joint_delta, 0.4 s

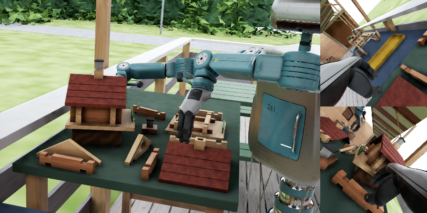R joints 71 59 -54 31 136 -78 -92, 570 -508 62, 27 32 -91, 59 69 42, 33, tips 15 23 124, 21 70 125, 4 71 125. L joints 112 8 -99 89 71 -102 119, 549 45 146, 0 0 -100, -75 -67 0, 28, tips 15 -25 125, 21 -68 125, 4 -68 125. Torso joints 251. Base. Camera 1084 880 497, -45 -85 -27, -89 45 8

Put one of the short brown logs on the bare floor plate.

R497453508408492477444498t500501500i500498500m500498500 L500500500500500500500499t500500500i500500500m500500500 B500500500
